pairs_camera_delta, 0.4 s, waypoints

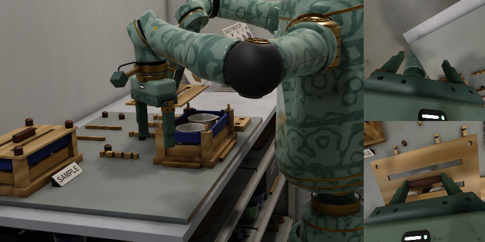R -34 -92 1559, -29 89 35, 32 -26 91, 79. L -53 31 1135, 5 96 26, -53 -20 83, 96. Base. Camera 500, -5 -96 -26

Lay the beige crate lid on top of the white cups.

R: position x=+63 y=+13 z=-40 rotation rx=+0.0 ry=+0.2 rz=-0.5 grip=-10 | L: position x=+0 y=+0 z=+0 | base forward=+0 left=+0 turn_left=+0.0
